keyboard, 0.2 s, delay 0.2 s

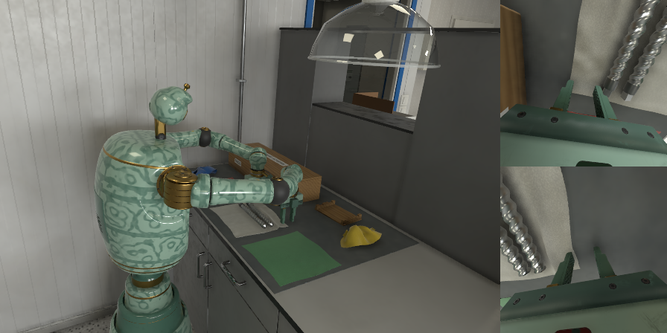R 196 728 1345, -1 100 -1, 87 1 49, 38. L 63 718 1522, 0 100 -1, -87 0 -49, 38. Base. Camera 1644, 2 34 94, 100 -5 0

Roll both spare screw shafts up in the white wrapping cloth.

R> x1
